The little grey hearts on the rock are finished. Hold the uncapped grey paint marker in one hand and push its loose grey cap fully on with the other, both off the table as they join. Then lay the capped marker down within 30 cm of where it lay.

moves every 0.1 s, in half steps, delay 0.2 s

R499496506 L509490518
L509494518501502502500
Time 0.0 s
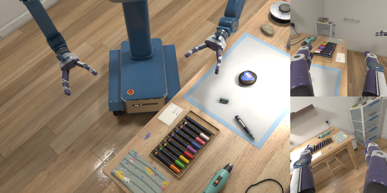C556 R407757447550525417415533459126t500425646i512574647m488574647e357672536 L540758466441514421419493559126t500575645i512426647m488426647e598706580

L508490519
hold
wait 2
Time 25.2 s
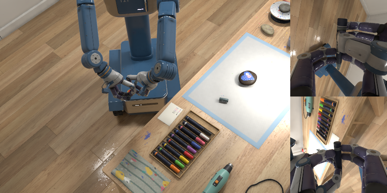C556 R459772435559575469425565515010t500485629i512512630m488512630e420685527 L462773447439576523431435532011t500516629i512488631m488488630e506708516

Lt500510501i500488499m500490500
Lt500505500i500492499
Li500497500
Lt500499499m500499500
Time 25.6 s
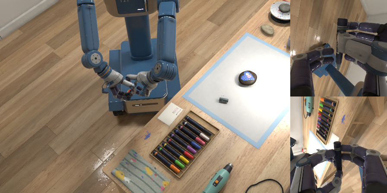C556 R460772435559575469425565515010t500485629i512511630m488512630e420685527 L462774447439576523431435532028t500524630i512479631m488480630e506708516

Lt500499500i500501500
L504498514i500501500
L510490512
L527478511
L547468510503500501500
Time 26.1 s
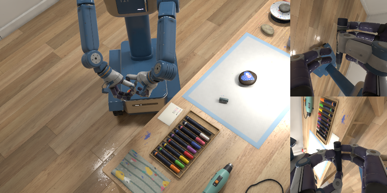C556 R460772435559575469425565515010t500485629i512511630m488512630e420685527 L462773447439576523431435532031t500525630i512477630m488477630e506708516

L568468508495506496500
L588480509478518493500
L599490512467528490500
L601498512465532487500
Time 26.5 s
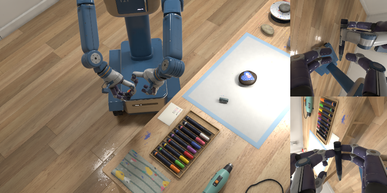C556 R460772435559575469425565515010t500485629i512511630m488512630e420685527 L471767445440577522431436534031t500524630i512477630m488477630e511706516

R502498506 L601506512467532483500
L601510512470532484500
L603512511473530484500
L604514508473530484500
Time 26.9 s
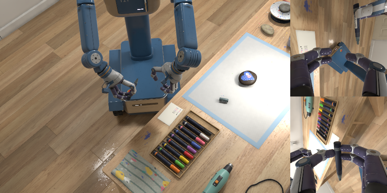C556 R460772435559575469425565515010t500485629i512511630m488512630e420685527 L493766445451586513437455563031t500524630i512477630m488477630e520697521

L602518509475530483500
L603520511476530482500
L600522511478530481500
L602524509478532478500
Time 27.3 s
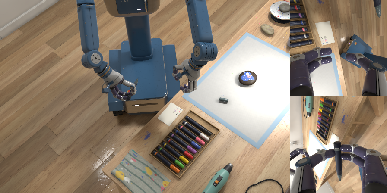C556 R460772435559575469425565515010t500485629i512511630m488512630e420685527 L516769446463593505450475583031t500524630i512477630m488477630e530692525

L602528509478532478500
L600532511480534477500
L599536512479538475500
L596540511479542471500
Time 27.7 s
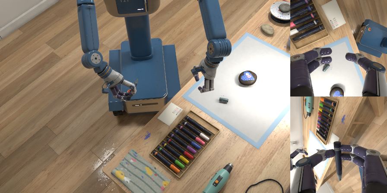C556 R460772435559575469425565515010t500485629i512511630m488512630e420685527 L538775447476597497469495595031t500524630i512477630m488477630e539690528

L586544510481542467500
L570546509481544464500
L549542509485542467500
L524532508490532473500
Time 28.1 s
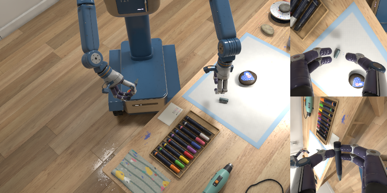C556 R460772435559575469425565515010t500485629i512511630m488512630e420685527 L558784448492599488500512599031t500524630i512477630m488477630e548691532

L510518508493518483500
L503506505497508492500
hold
hold
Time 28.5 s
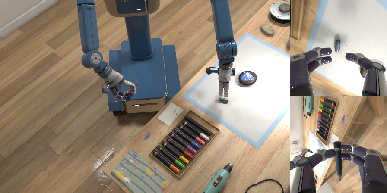C556 R460772435559575469425565515010t500485629i512511630m488512630e420685527 L565791448506598480526518595031t500524630i512477630m488477630e550691533

hold
hold
hold
L501496509
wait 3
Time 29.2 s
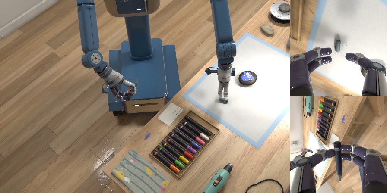C556 R460772435559575469425565515010t500485629i512511630m488512630e420685527 L565791448507598479528518594031t500524630i512477630m488477630e550691533

L504510502499500498500
L503524498499502498500
L502534496
L503536493500504500500
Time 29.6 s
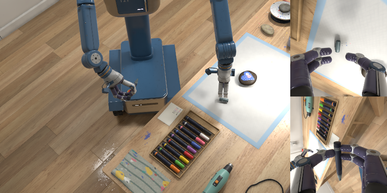C556 R460772435559575469425565515010t500485629i512511630m488512630e420685527 L565793448507597479528518594031t500524630i512477630m488477630e550691533

L504532495
Rt500512494i500489493m500488493 L503526498499502498500
L503522501
L502518503
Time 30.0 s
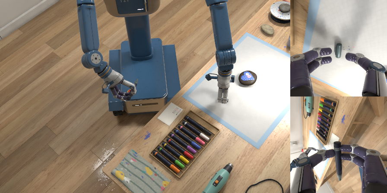C556 R460772435559575469425565515010t500485629i512511630m488512630e420685527 L565801445507598479530518594031t500524630i512477630m488477630e550696529

L502512503
L502508503
L502504503
hold
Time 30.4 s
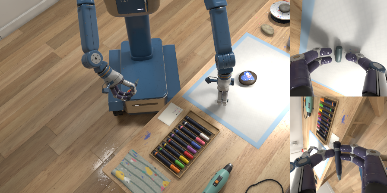C556 R460772435559575469425565515010t500484630i512511629m488511630e420685527 L565805445507597479531518593031t500524630i512477630m488477630e549699526

Ri500490495m500490494
hold
hold
hold
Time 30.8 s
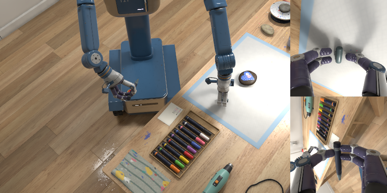C556 R460772435559575469425565515010t500484630i512511629m488511630e420685527 L565805444507597479531518593031t500524630i512477630m488477630e549700526

hold
L502498506
L502500506t500495500i500505500m500505500
hold
Li500505500m500505500
Lt500497500i500505500m500505500
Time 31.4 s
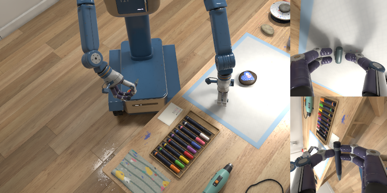C556 R460772435559575469425565515010t500484630i512511629m488511630e420685527 L565806444507597479531518593026t500522630i512479630m488479630e549700526

Rt500513492i500491496 Li500505500m500505500
Lt500497500i500505500m500505500
Lt500497500i500505500m500505500
Lt500496499i500505500m500505500
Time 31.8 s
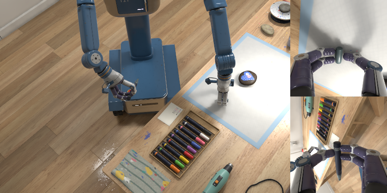C556 R460772435559575469425565515010t500484630i512511630m488511630e420685527 L565806444507597479531518593017t500519630i512485630m488485630e549700526

Lt500498498i500502499m500502499
Lt500493495i500505496m500505496
Lt500489493i500509494m500509494
L503500505t500488493i500510494m500510494
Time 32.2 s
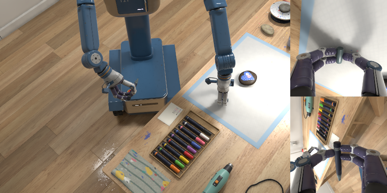C556 R460772435559575469425565515010t500484630i512511630m488511630e420685527 L565806444507597478531518593013t500517630i512487631m488487631e549700526

Lt500487493i500511495m500512494
Lt500487493i500512494
L502500506
Lm500512493
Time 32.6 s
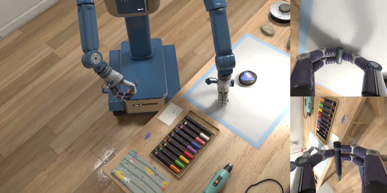C556 R460772435559575469425565515010t500484630i512511630m488511630e420685527 L566806444507597478531518593012t500516629i512487630m488487631e549700526

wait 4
R502496503 L501492509
R503494501500498500500 L499486510
R506492498t500514491m500490495 L496474512
R505490497501498502500 L488464515500500500500
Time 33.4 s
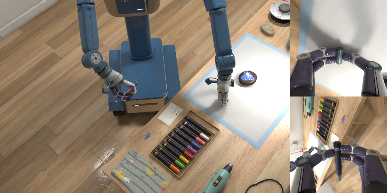C556 R460772435559575469425565515010t500484630i512511630m488511630e420685527 L565806444507597479531518593011t500516629i512488630m488487631e549700526

R505490497501496502500 L474452519501508502500
R507490496 L459444525502518503500
R507490496502498499500 L442442529503532508500
R507488496501496502500 L429442530503542512500
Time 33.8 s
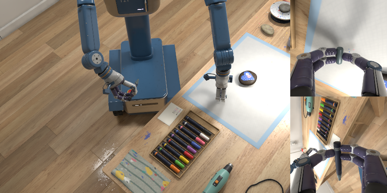C556 R461770433559576471424564513010t500484630i512511630m488511630e420687526 L562799446506597478533519592011t500516629i512488630m488487631e548694529

R505488497501496502500 L419446530503544512500
R505490497 L413450528502544513500
R505490497500498500500 L409456526500542514500
R507490496500496500500 L408460524499540513500
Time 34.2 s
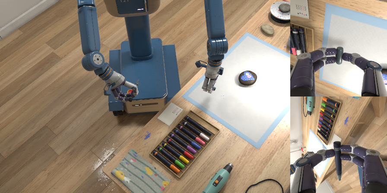C556 R462768431559576473423563512010t500484630i512511630m488511630e420689524 L547787452494598480556520580011t500516629i512488630m488487631e544685535

R507490496501496502500 L404462525497540514500
R505490497 L403464523495540515500
R506490498500498500500 L403466521493540514500
R508488497500496500500 L402470519493540514500
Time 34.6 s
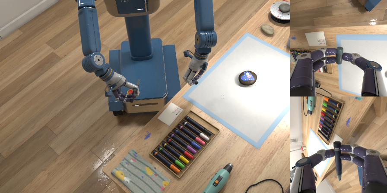C556 R463767428558577475423562511010t500484630i512511630m488511630e420691523 L527779456480596483575526560011t500516629i512488630m488487631e535677539

R507488496501496502500 L403472516491540515500
R505490497 L399472514489540517500
R505490497500496500500 L400474511488540518500
R506490498500496500500 L398474509486544519500
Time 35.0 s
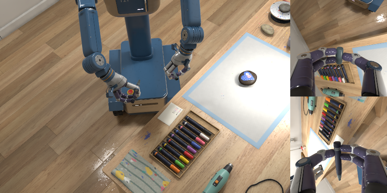C556 R464765426558578477422561510010t500484630i512511630m488511630e420693521 L506772460467593486587536534011t500516629i512488630m488487631e523673541

R506492498500498500500 L406476502483546521500
R507490500501496502500 L412480498483544521500t500488493m500513492
R507490500 L431486493483536518500
R506490501502498499500 L447488489485528514500
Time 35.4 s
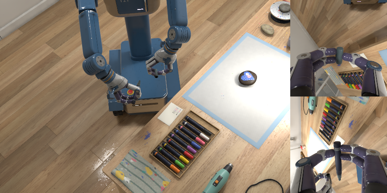C556 R465763424558578478421561509010t500484630i512511630m488511630e420696519 L485767461452587489588548502011t500516629i512488630m488487631e511673541

R505492504502498499500 L463490488492516510500
R503494508500498500500 L476494489
R502496511500498500500 L489498495
R500498512
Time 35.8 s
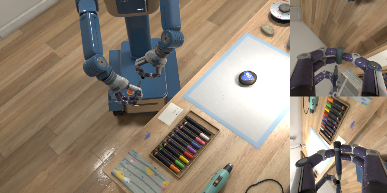C556 R467762422558579481420560509010t500484630i512511630m488511630e420701517 L473765458443582492581555480011t500516629i512488630m488487631e506677538

L501498504498500501500
hold
hold
hold
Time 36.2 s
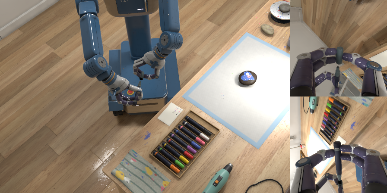C556 R467761421558579481420560508010t500484630i512511630m488511630e420702516 L471765457442581492581556480011t500516629i512488630m488487631e505678537

L498498504
R499502517
hold
hold
hold
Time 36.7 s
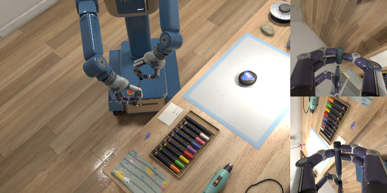C556 R467761422558579481420560508010t500484630i512511630m488511630e420701516 L471765456442581492580556480011t500516629i512488630m488487631e505678537

L495496496496494501500
L491494489492490503500
L490494488492492503500
L493496486
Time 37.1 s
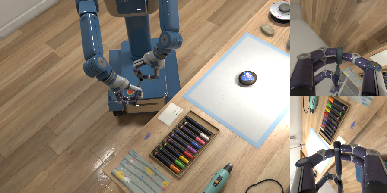C556 R467761422558579481420560508010t500484630i512511630m488511630e420701516 L471764455442581489581556481011t500516629i512488630m488487631e505677538

L495496484
L496496483
Rt500514490m500491496 L497496492
hold
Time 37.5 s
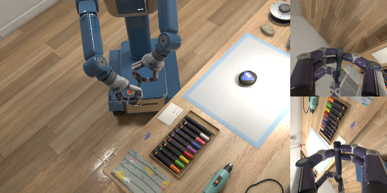C556 R467761422558579481420560508010t500484630i512511630m488511630e420701516 L470764451442580485581556482011t500516629i512488630m488487631e504678537

Lt500488494
hold
R499502513
hold
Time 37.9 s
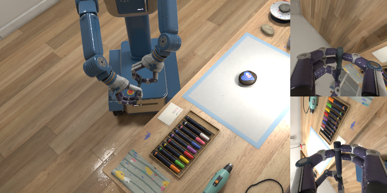C556 R467761422558579481420560508010t500485629i512511630m488511630e420701516 L469764450442580485581556482011t500516629i512488630m488487631e504679536

L498498504
L496498505
hold
hold
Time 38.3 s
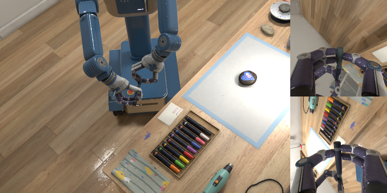C556 R467761422558579481420560508010t500485629i512511630m488511630e420701516 L469764450442580485581556482011t500516629i512488630m488488631e504679536

hold
L499500503
L500500500
Ri500491496m500490494 L500500500
R500500514 L498498501
L499496503
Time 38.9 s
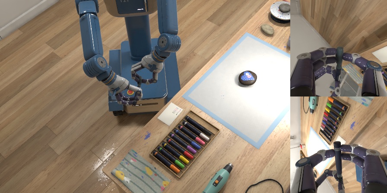C556 R467761422558579481420560508010t500485629i512511630m488511630e420701516 L469764449442580485581556482011t500516629i512488630m488488631e504680535

hold
L502494503
hold
L502494503
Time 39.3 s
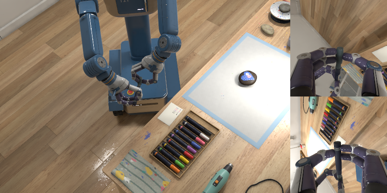C556 R467761422558579481420560508010t500485629i512511630m488511630e420701516 L469764449442580485581556482011t500516629i512488630m488488631e505680535

L502494503
L502494503
L501494502
L500494500500500500500
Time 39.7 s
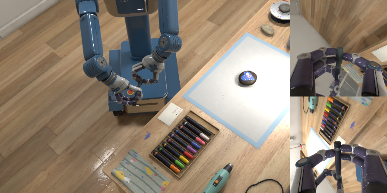C556 R467762422558579481420560508010t500485629i512512631m488511630e420701516 L470764449441580485581556482011t500516629i512488630m488487631e505680535

hold
L496498501
L493502500
L493500500t500488495i500511493m500513491
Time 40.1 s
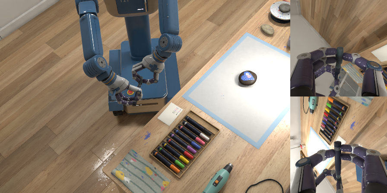C556 R467761422558579481420560508010t500485629i512512631m488511630e420702516 L470763449442580486581556482011t500516629i512488630m488487631e505680535

L496498501
hold
hold
L499496506
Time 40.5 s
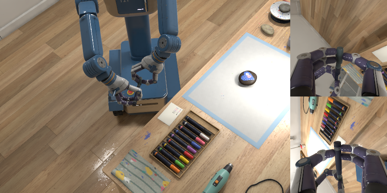C556 R466761421558579481420560508010t500485629i512512631m488511630e420702516 L469764449442580486581556482011t500516630i512488630m488488630e505680535

Rt500513492i500490495 L498496508
L497496507
L498496504
L499496503
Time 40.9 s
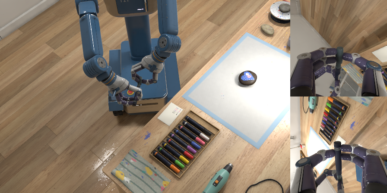C556 R467762422558579481420560508010t500485629i512512631m488511630e420702516 L469764449442580485581556482011t500516630i512489630m488488630e504680535

L501496502
L501494502
L502494503
L502494503
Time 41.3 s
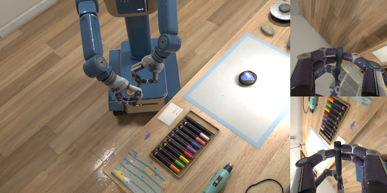C556 R467761422558579481420560508010t500485629i512512631m488511630e420701516 L469763449442580485581556482011t500516630i512489630m488488630e505680535

L502494503
L503494501
L503494501
hold
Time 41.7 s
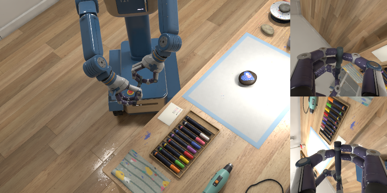C556 R467761422558579481420560508010t500485629i512512631m488511630e420702516 L470763449442580486581556482011t500516630i512489630m488488630e505680535

Ri500489494m500491495 L500496500
L494498499
L491500501
L493500500
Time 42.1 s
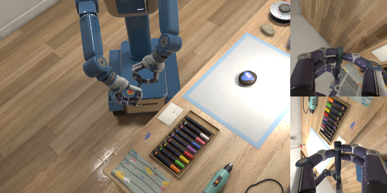C556 R467761422558579481420560508010t500485629i512512631m488511630e420702516 L470763449442580486581556482011t500516630i512489630m488488630e505680535

hold
hold
hold
L497494507
L497494509
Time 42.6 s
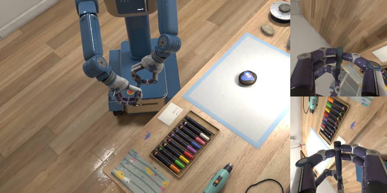C556 R466761421558579481420560508010t500485629i512512630m488511630e420702516 L469763449442580486581556482011t500516630i512489630m488488630e505680535

L497494507
L497496502
L499498503
L502496503
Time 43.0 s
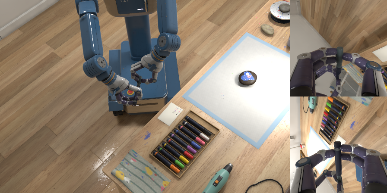C556 R467761422558579481420560508010t500485629i512512630m488511630e420701516 L469763449442580485581556482011t500516630i512489630m488488630e504680535

R500498512
L503496505
L503496505
L503494505
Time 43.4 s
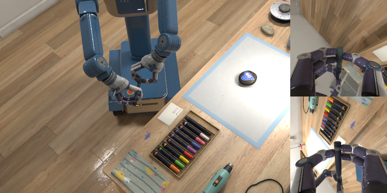C556 R467761422558579481420560508010t500485629i512512630m488511630e420701516 L469762449442580485581556482011t500516630i512489630m488488630e504680535

hold
L502494503
hold
L499498503
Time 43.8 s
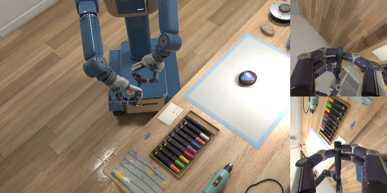C556 R467761422558579481420560508010t500485629i512512630m488511630e420702516 L470762449442580485581556482011t500516630i512489630m488488630e505680535

L494500502
L491502504
hold
hold
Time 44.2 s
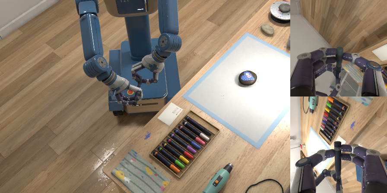C556 R467761422558580481420560508010t500485629i512512630m488511630e420702516 L469762448442580485581556482011t500516630i512489630m488488630e505680535

L499498506
hold
Ri500488493m500491496 L498498504
L497498499503502501500
L498496497504504499500
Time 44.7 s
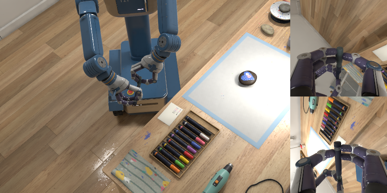C556 R467761422558579481420560508010t500485629i512512630m488511630e420702516 L469762448442580485581556482011t500516630i512489630m488488630e504680535

L498496494504506499500
L498496494503506498500
L498496497504506499500
L498496497
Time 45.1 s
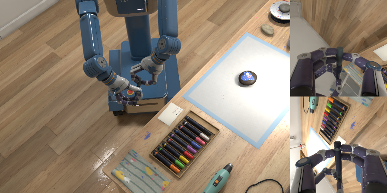C556 R467761422558579481420560508010t500485629i512511630m488511630e420702516 L469762446442580490581556481011t500516630i512489630m488488630e505682532

L499498498500502500500
L499496498500502500500
L499496498
L498496497
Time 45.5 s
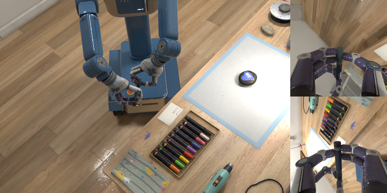C556 R467761421558579481420560508010t500485629i512511630m488511630e420702516 L469762445442581493580556480011t500516630i512489630m488488630e506685530

hold
L496494498
L495494496
L497494495
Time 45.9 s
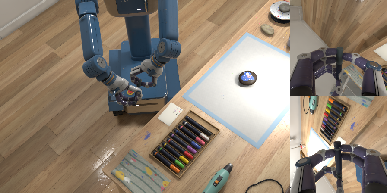C556 R466761421558579481420560508010t500485629i512511630m488511630e420702516 L469762445442581494580556480011t500516630i512489630m488488630e506686529

Lt500487493i500510494
L497496495
L497496495
R498500516 L500496507
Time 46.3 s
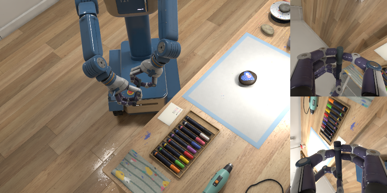C556 R466761421558579481420560508010t500485629i512511630m488511630e420702516 L468762444442581494580556480011t500516630i512489630m488487630e506686529

R499500517500500500500
hold
hold
hold
